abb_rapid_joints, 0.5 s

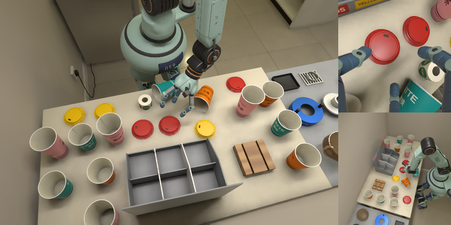R joints 2 22 143 -89 35 -107, 295 -158 91, 7 -58 -81, -98 -19 4, 82, tips 0 -49 147, 42 24 147, -43 25 147. Torso joints 280. Base. Camera 637 -426 823, -39 28 -88, 58 82 0
MoveAbsJ [2.3,22.1,142.8,-89.1,35.1,-107.0], vmax, fine, tool0;
g_MoveTo 81.8;
Set_thumb [0.0,-48.9,146.8];
Set_index [42.0,24.5,146.6];
Set_middle [-42.6,24.5,146.7];
Set_torso [280.0];
Set_base [0.0,0.0,0.0];

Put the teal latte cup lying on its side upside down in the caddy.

MoveAbsJ [-23.5,29.0,142.3,-65.6,58.2,-110.4], vmax, fine, tool0;
Set_thumb [0.0,-49.4,146.6];
Set_index [42.0,24.1,146.6];
Set_middle [-42.8,24.7,146.7];
Set_base [-0.1,0.0,0.0];
